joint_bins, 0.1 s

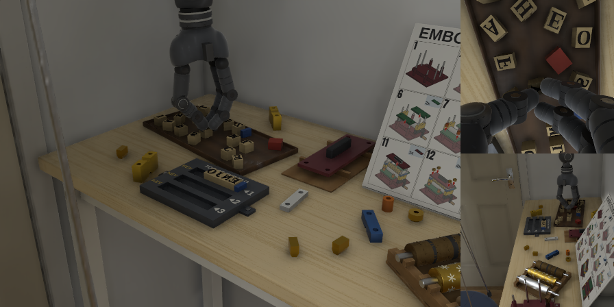R joints 86 9 -132 83 -51 1 -149, 741 -34 43, -2 -7 -100, 70 -71 4, 0, tips 0 -9 176, 15 13 179, -15 8 176. Torso joints 895. Base. Camera -155 -378 423, 86 28 -43, 31 -95 -2

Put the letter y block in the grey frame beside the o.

128 128 128 128 128 128 128 1 128 128 128 128 128 128 128 128 128 128 128 128 128
